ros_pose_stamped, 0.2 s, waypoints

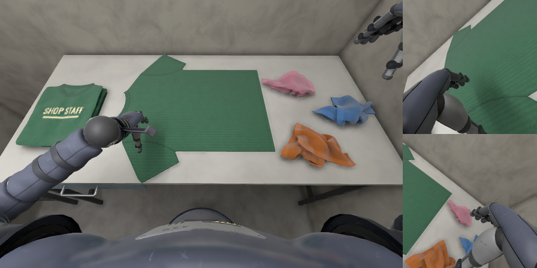R 454 -377 1222, 0 0 -100, 100 0 0, 96, tips 15 -12 123, 21 106 124, 4 106 125, -13 107 122, -28 104 102. L 423 209 928, 0 0 -100, -100 1 0, 96, tips 15 12 123, 21 -106 124, 4 -106 125, -13 -107 122, -28 -104 102. Base. Head 0 60. Camera 116 0 1463, 50 0 -87, 0 -100 0
right_pose: {position: {x: 0.4536, y: -0.3768, z: 1.2221}, orientation: {x: -0.707, y: -0.708, z: 0.000, w: 0.000}}
right_gripper: {position: 0.0960}
right_thumb: {thumb_x: 0.0149, thumb_y: -0.0120, thumb_z: 0.1231}
right_index: {index_x: 0.0211, index_y: 0.1056, index_z: 0.1242}
right_middle: {middle_x: 0.0039, middle_y: 0.1063, middle_z: 0.1253}
right_ring: {ring_x: -0.0125, ring_y: 0.1067, ring_z: 0.1216}
right_little: {little_x: -0.0282, little_y: 0.1044, little_z: 0.1022}
left_pose: {position: {x: 0.4229, y: 0.2089, z: 0.9281}, orientation: {x: -0.705, y: 0.709, z: 0.001, w: 0.001}}
left_gripper: {position: 0.0960}
left_thumb: {thumb_x: 0.0151, thumb_y: 0.0120, thumb_z: 0.1231}
left_index: {index_x: 0.0211, index_y: -0.1057, index_z: 0.1242}
left_middle: {middle_x: 0.0040, middle_y: -0.1062, middle_z: 0.1253}
left_ring: {ring_x: -0.0126, ring_y: -0.1069, ring_z: 0.1216}
left_little: {little_x: -0.0281, little_y: -0.1044, little_z: 0.1022}
base: {forward: 0.0000, left: 0.0000, turn_left: 0.000}
head: {pan: -0.002, tilt: 1.048}

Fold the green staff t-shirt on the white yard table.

right_pose: {position: {x: 0.4538, y: -0.3769, z: 1.2220}, orientation: {x: -0.707, y: -0.708, z: 0.000, w: 0.000}}
left_pose: {position: {x: 0.4225, y: 0.2091, z: 0.9281}, orientation: {x: -0.705, y: 0.709, z: 0.001, w: 0.001}}
left_thumb: {thumb_x: 0.0150, thumb_y: 0.0120, thumb_z: 0.1231}
left_ring: {ring_x: -0.0126, ring_y: -0.1069, ring_z: 0.1215}
